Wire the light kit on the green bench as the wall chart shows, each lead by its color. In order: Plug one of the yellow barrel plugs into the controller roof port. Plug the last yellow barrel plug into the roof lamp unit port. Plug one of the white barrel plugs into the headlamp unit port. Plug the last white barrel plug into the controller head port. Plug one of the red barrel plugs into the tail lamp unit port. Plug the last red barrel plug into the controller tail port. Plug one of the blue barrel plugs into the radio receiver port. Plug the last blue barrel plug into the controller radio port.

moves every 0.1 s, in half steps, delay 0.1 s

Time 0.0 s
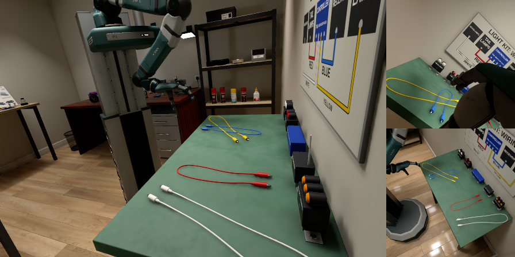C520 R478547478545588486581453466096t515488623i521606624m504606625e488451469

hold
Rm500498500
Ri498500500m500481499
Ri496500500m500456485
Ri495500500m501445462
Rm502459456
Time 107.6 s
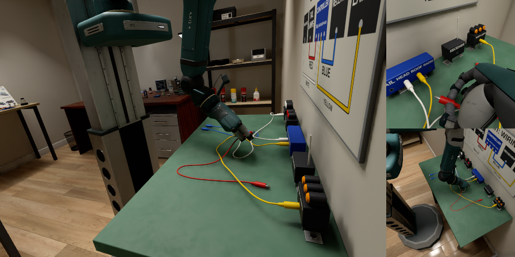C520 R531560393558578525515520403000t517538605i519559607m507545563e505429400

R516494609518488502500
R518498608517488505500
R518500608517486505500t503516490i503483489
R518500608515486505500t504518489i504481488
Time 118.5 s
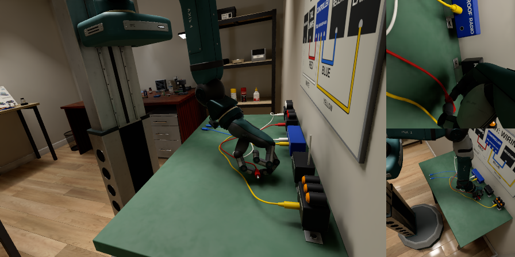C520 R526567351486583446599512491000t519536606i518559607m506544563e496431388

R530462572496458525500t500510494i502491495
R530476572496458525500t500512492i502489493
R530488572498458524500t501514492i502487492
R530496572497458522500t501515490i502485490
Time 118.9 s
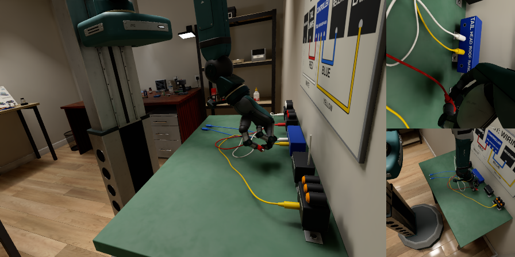C520 R532559365488579439593530520001t518536606i519559607m506545562e502420396

R530500572497458520500t501515491i502486491
R530502572497456520500t501513492i502487492
R530504572497456520500t501508495i501491495
R528506573497456520500t501506496i501493496
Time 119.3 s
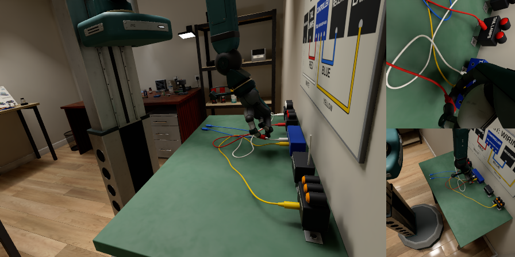C520 R538558380496575434576545547001t518537606i519559607m506545562e508417406

R528510573496456518500t500506496
R533516563496458518500t500509495i501491495
R540524547496458518500t500508496i501492496
R542528528497464516500
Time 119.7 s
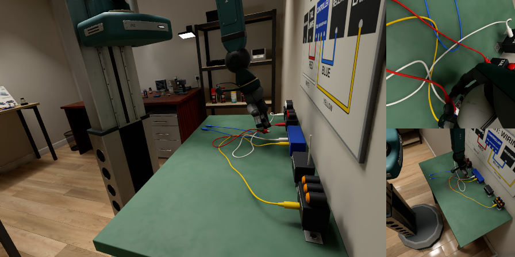C520 R545561394507573432550557566001t518536605i519559607m506545562e513418416

R539526507498476513500t501510495i501491495
R530520496499486509500t501512493i502489493
R519512495499492504500t502514492i503487492
R510506499499494503500t502515491i503485491
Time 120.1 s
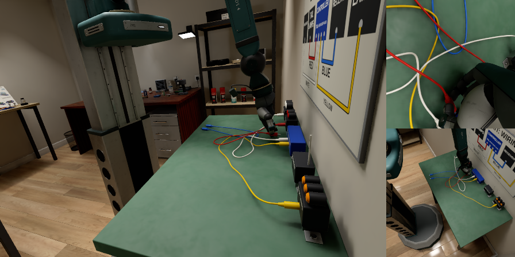C520 R553566396513573433530562573001t518536605i518559607m506545562e515425420

R504502501t501512493i502488493
Rt501508496i502492496m500500499
Rt501507496i502493496
Rm500500501
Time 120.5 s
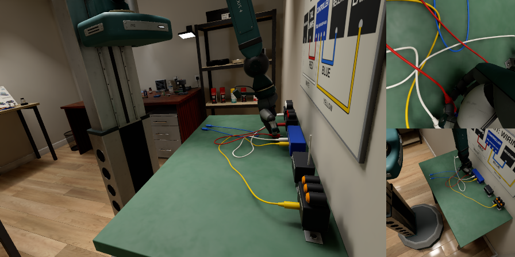C520 R555567396514573433527563573001t518536605i518559607m506545562e516426420

R500500500t501508496i501491495m500500501
R502500499499498496500
R506500498495494493500
R509500497493488492500
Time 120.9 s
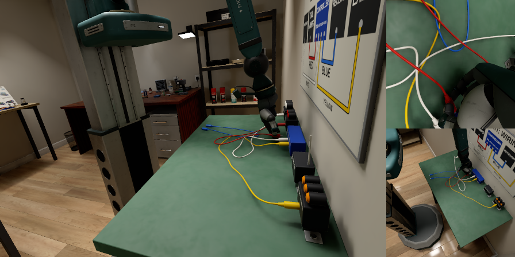C520 R555567396515572432527563573001t518536605i518559607m506545562e516426420

R511500496493490492500
R509500495
R509498495
R511498496
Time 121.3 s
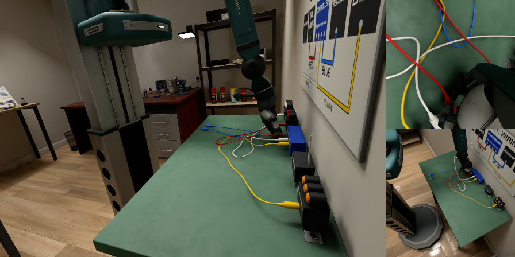C520 R557567395523568431526564572001t518536606i518559607m506545562e516427420

R511498496
R511498496t500511495i502490495
Rt500513494i502488494
Rt500514492i503486492
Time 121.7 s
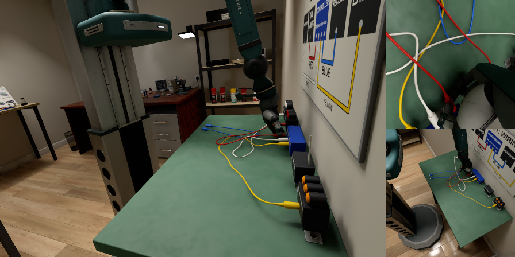C520 R559567395522569431526564572001t519536605i518558607m506545562e516428420

Rt500516491i503484490
Rt501518489i504483488
Ri504482488
R506498498
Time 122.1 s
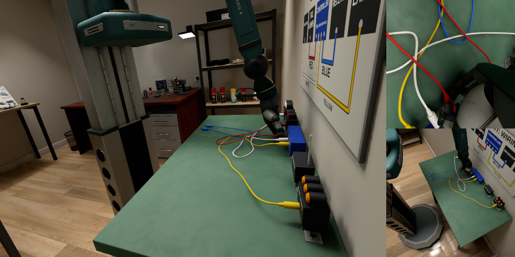C520 R559567395523569431526564572000t519537606i519558607m506545562e516428420

R511498496
R516496492499498498500
R520496491
R524496489499500498500
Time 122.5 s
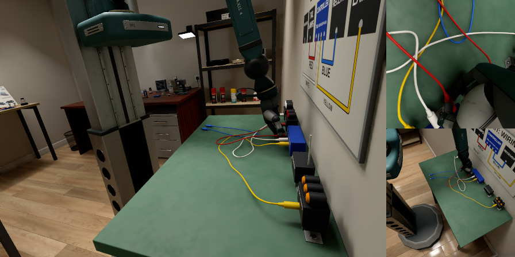C520 R559567395523569431525565572000t520537606i518558607m506545562e516428420

R522494490
hold
R518494491
hold
hold
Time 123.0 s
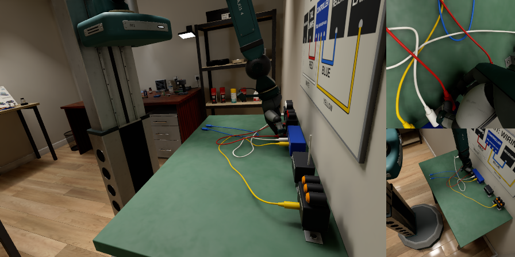C520 R560567394523569431525565572000t522538605i518559607m506545562e516429420

R520494491499500498500
R522492490498498501500
R523492487
R525492487499498498500
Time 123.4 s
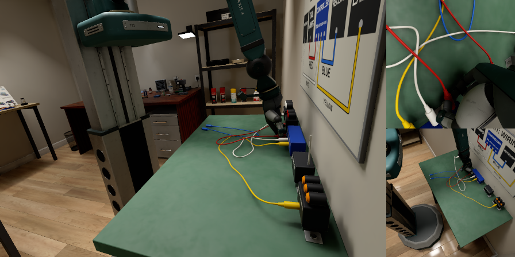C520 R560567394523569431523565572000t523538605i518559607m506545562e516429420

hold
R524492489
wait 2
R513496495t498508495i502490495
R504500499t499500500i500499500
